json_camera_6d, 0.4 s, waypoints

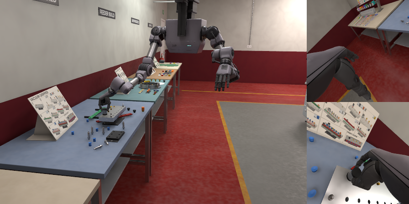R -345 51 1822, -1 97 23, -91 -10 41, 14, tips 15 26 124, 22 68 125, 5 43 65, -12 41 57, -27 38 53. L 394 -88 1524, -1 97 24, 41 -22 89, 96, tips 15 12 123, 26 -105 124, 5 -106 125, -16 -106 122, -40 -102 103. Base. Camera 615, 1 -97 -24
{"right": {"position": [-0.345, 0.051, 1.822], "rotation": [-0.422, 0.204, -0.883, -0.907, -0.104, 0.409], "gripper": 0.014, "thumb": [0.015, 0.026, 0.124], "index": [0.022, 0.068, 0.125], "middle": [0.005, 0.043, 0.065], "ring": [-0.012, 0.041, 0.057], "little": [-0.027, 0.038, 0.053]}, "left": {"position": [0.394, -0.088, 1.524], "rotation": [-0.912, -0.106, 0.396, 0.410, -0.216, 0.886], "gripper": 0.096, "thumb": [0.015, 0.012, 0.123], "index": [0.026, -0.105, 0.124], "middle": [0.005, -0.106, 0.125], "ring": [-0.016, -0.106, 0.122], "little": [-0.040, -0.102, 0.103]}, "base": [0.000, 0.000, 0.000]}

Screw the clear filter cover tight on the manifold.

{"right": {"position": [-0.343, 0.049, 1.823], "rotation": [-0.640, 0.179, -0.747, -0.768, -0.165, 0.619], "gripper": 0.016, "thumb": [0.014, 0.025, 0.124], "index": [0.022, 0.069, 0.126], "middle": [0.005, 0.043, 0.066], "ring": [-0.012, 0.041, 0.058], "little": [-0.027, 0.038, 0.055]}, "left": {"position": [0.394, -0.088, 1.524], "rotation": [-0.912, -0.107, 0.396, 0.410, -0.217, 0.886], "gripper": 0.096, "thumb": [0.015, 0.012, 0.123], "index": [0.026, -0.105, 0.124], "middle": [0.005, -0.106, 0.125], "ring": [-0.016, -0.106, 0.122], "little": [-0.040, -0.102, 0.103]}, "base": [0.000, 0.000, 0.000]}
